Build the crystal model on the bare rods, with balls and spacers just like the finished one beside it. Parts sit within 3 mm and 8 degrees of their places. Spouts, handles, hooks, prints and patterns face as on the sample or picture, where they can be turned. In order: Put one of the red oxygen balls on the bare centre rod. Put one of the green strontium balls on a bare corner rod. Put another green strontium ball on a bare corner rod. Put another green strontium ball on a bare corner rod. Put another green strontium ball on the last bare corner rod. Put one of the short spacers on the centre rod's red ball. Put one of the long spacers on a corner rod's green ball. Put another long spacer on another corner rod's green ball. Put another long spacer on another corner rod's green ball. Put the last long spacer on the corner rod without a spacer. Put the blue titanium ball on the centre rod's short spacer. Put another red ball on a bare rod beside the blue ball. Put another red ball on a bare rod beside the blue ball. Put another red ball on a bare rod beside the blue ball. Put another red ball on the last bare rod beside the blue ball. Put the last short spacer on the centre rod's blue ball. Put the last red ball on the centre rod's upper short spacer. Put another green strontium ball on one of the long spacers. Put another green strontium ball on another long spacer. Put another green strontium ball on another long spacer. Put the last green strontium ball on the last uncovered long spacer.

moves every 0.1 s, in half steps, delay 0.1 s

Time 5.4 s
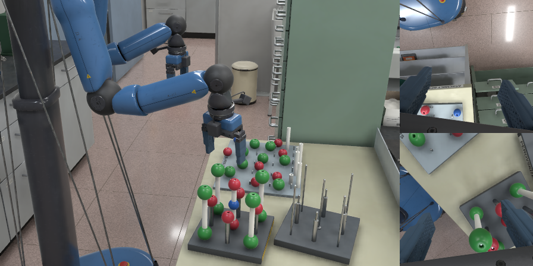C523 R519641542512598514576500435094e437601552 L479635672501600501542499591094e402601662

R510540509509512490460 L419500470500514502500
R503532505506508493471 L420500475500514502500
R501520502503504497500 L424500482500512502500
R500508500500502498500 L437500487498510500500
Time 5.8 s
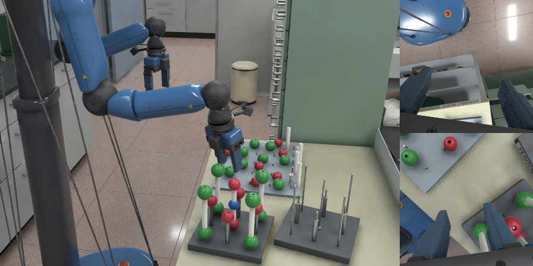C523 R522650544520596519569500428041e434601552 L460635665500600501551499586094e382594664

L455500491498508500500
L476500496
hold
hold
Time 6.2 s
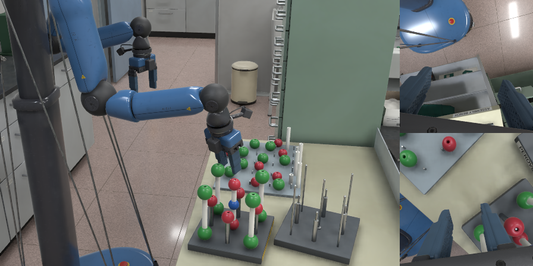C523 R522651544521596519569500427041e433601553 L450635664500600500556500583094e371588666

R502500500
hold
hold
B502499504
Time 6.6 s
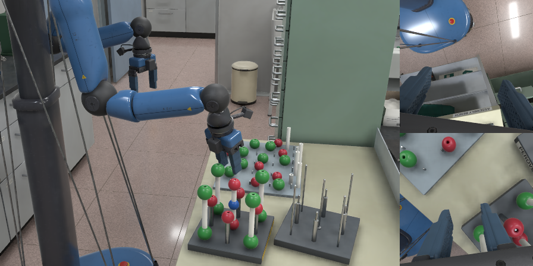C523 R522651544521596519569500427041e433601553 L450635663500600500556500583094e371588666

B508496517
B517492534
B526488549
B531486558
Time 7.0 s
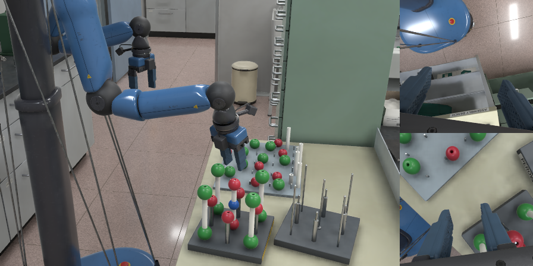C523 R528650549520596520572499431041e440601553 L449635665501600500552500586094e371588662

B533485562
B531486561
B527488554
B520491542
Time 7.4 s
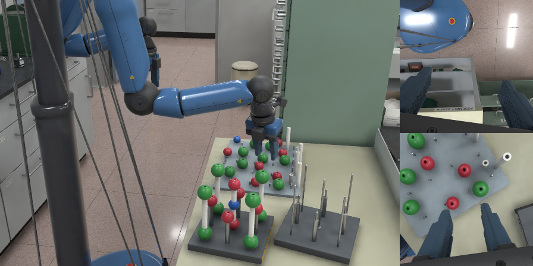C523 R554652567515596524584500446041e464601555 L455635666500600500535500594094e377588650

B512495526
hold
hold
hold
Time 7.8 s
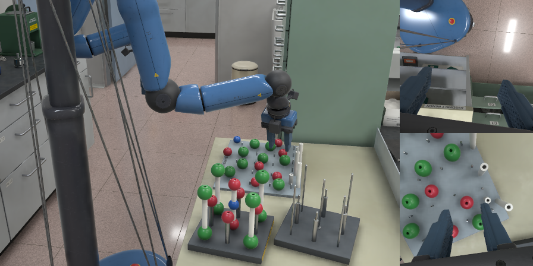C523 R563651579513596525588500453041e475601558 L456635669500600500527500596094e379588645

hold
hold
hold
hold
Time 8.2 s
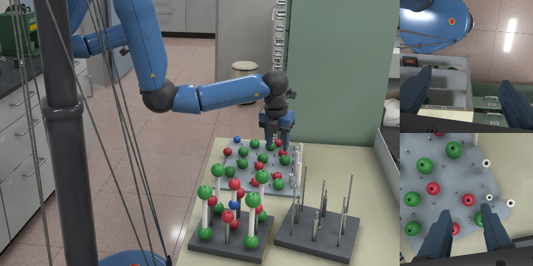C523 R561651578514596525588500453041e474601558 L454635668500600500527500596094e379588645

L500500500
hold
hold
R498502500 L498502500
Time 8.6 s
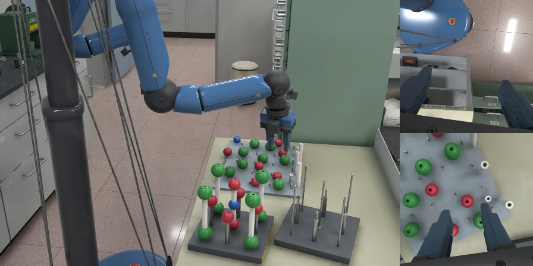C523 R562651578513596525588500453041e474601558 L455635668500600500527500596094e379588645

R500512500e500512500 L500512500e500512500
R502530500e500530500 L502528500e500530500
R502542500e500540500 L502542500e500540500
R500548500e500542500 L500548500e500540500
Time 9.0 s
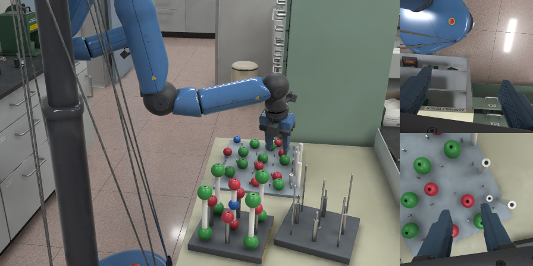C523 R561655578513596525588500453041e474604558 L455638668500600500527500596094e379591645

R500548500e500540500 L498548500e498540500
R498540500e500540500 L498540500e500540500
R500524500e500540500 L500526500e502542500
hold
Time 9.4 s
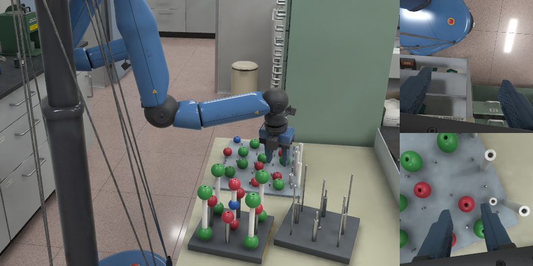C523 R562665578513596525588500453041e474614558 L455649668500600500527500596094e379600645

R500500500
hold
hold
hold
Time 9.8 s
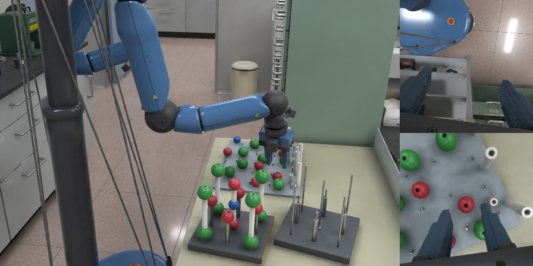C523 R562666578513596525588500453041e474616558 L455650668500600500527500596094e379603645

R500510502
R501522504500498500500
R501538504
R500550502
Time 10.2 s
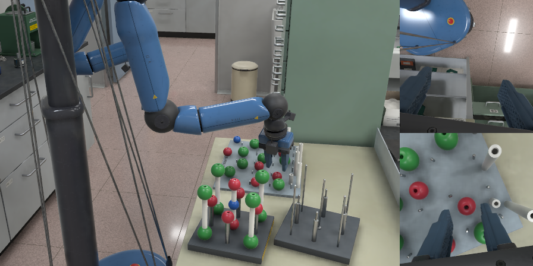C523 R562669579513596525589500454041e474616558 L455650668500600500527500596094e379603645

R498550500
R500538500
R500522500
R500510500
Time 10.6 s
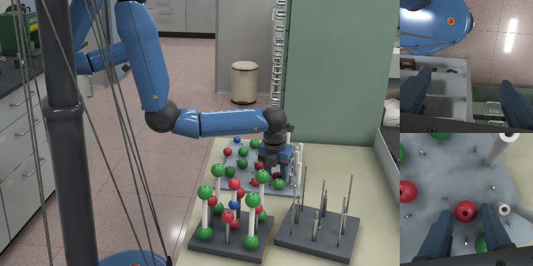C523 R562679579513596525589500454041e474616558 L455650668500600500527500596094e379603645

R500504500
hold
hold
R500500500500500500484
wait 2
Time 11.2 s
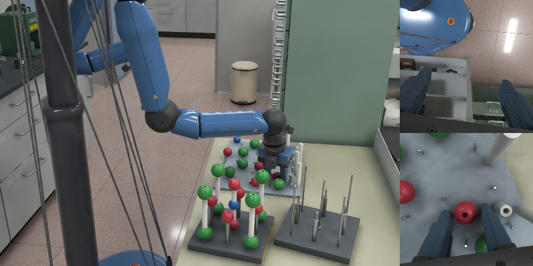C523 R562680579513596525589500454041e474616558 L455650668500600500527500596094e379603645

hold
hold
hold
R500500500500500500493
R500500500500500500504
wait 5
R500488500
R500472498
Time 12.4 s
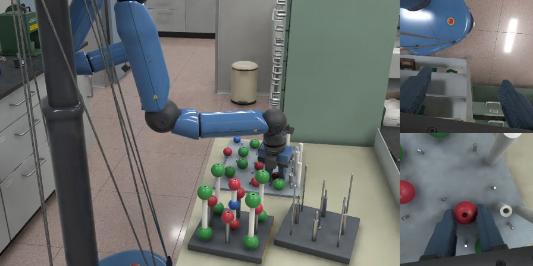C523 R562680579513596525589500454030e475616558 L455650668500600500527500596094e379603645

R500448498500502500500
R499426496500504500500
R500410490500506500500
R504402482500508500500
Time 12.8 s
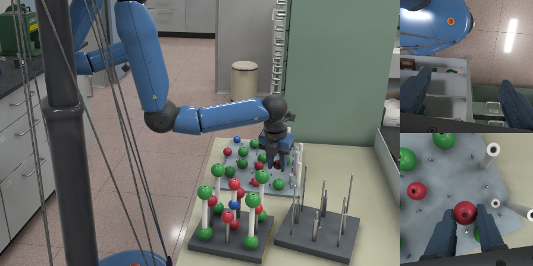C523 R562666578514596525588499452030e474616558 L455650668500600500527500596094e379603645

R509402471500508502500
R512406458500508502500
R516416442500510500500
R519430428500510500500
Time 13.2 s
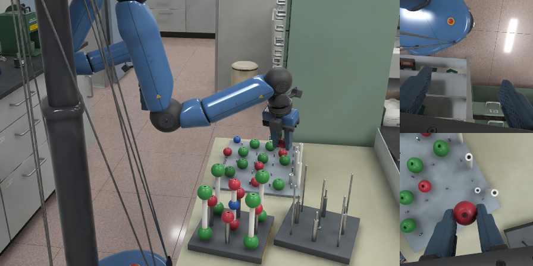C523 R564645570516596524584499446030e478616557 L455650668500600500527500596094e379603645

R522448415500510502500
R524466407500510502500
R526484401500510500500
R526496399500510500500
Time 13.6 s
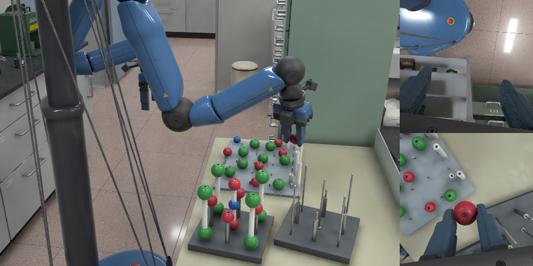C523 R569635551517596523580500440030e487613552 L455650668500600500527500596094e379603645

R526502399498510500500
R526506399498508500500
R526506401498508500500
R524504407498508500500
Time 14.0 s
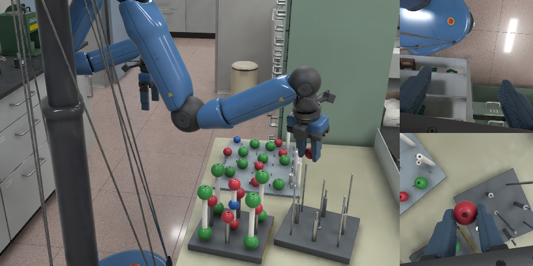C523 R574636528518596522576501435030e494610544 L455650668500600500527500596094e379603645

R518504422500506500500
R515504438500504500500
R510502457
R506500477499502498500
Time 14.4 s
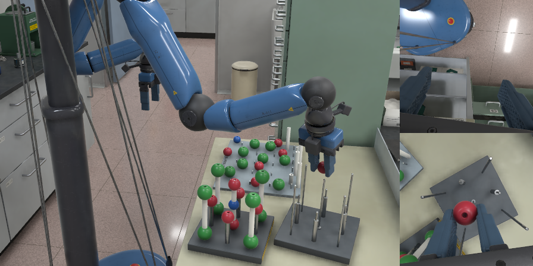C523 R578637512519596521573501432030e499605536 L455650668500600500527500596094e379603645

R502500490
hold
hold
hold
hold
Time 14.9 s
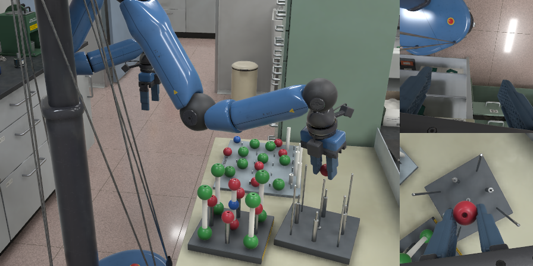C523 R579637510520596520572500431030e500605534 L455650668500600500527500596094e379603645

R498510501
R496518501
R498518501
R500516500
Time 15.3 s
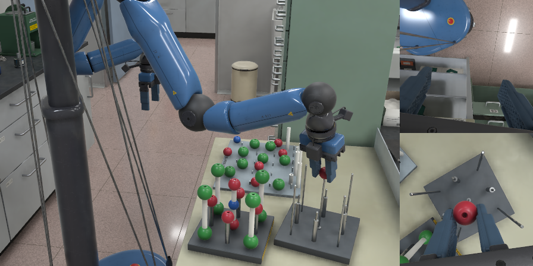C523 R579639510520596520572500431030e499605535 L455650668500600500527500596094e379603645

R500522500
R500532500
R500548500
R500566500
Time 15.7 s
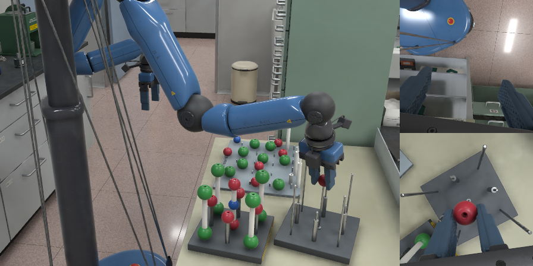C523 R579646510520596520572500431030e498606535 L455650668500600500527500596094e379603645

R500584500
R500592500
R500586500
R500572500
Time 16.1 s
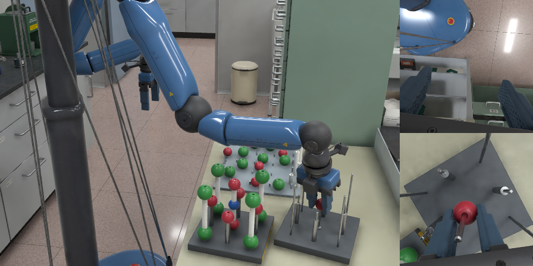C523 R579665510520596521573500431030e497607536 L455650668500600500527500596094e379603645

R500550500
R500530500500500500510
R500514500
R500506500
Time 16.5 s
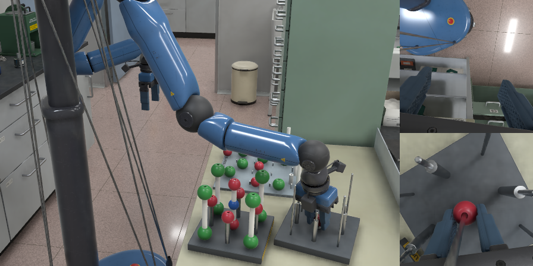C523 R579675510520596521573500431030e497606536 L455650668500600500527500596094e379603645

hold
hold
hold
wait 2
R500486500
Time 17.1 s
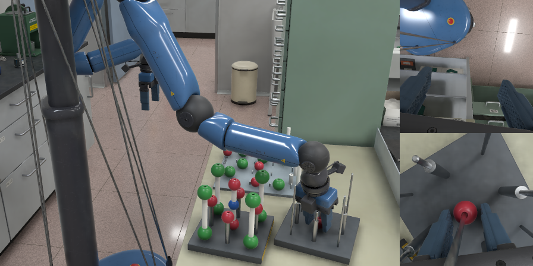C523 R579675510520596521573500431040e498606535 L455650668500600500527500596094e379603645

R498472501
R498448501
R500426500
R502408500
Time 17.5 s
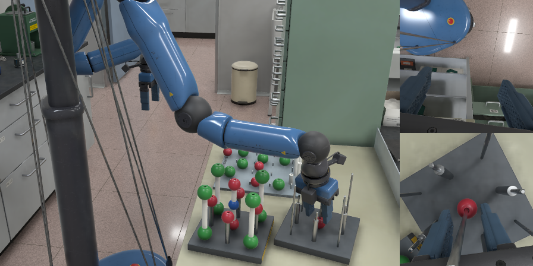C523 R578667510520596521572500431040e496607536 L455650668500600500527500596094e379603645

R500400500
R500398502
R497404505
R487420520502500500500
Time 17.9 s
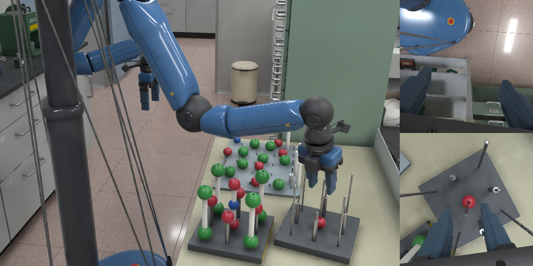C523 R578645511520596520572499431040e497606536 L455650668500600500527500596094e379603645

R475438535502502499500
R462464555502502499500
R450486570502500499500
R444504581505500497500
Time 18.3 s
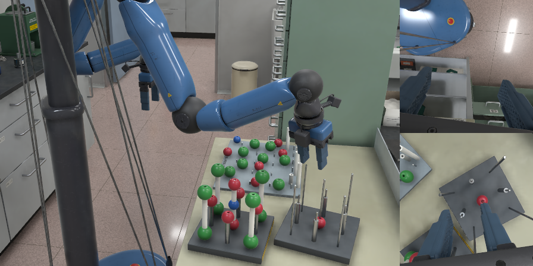C523 R572633520522595521572499430040e495608539 L455650668500600500527500596094e379603645

R441518583505502497500
R444528581505502497500
R444532581505502497500
R444534581505502497500
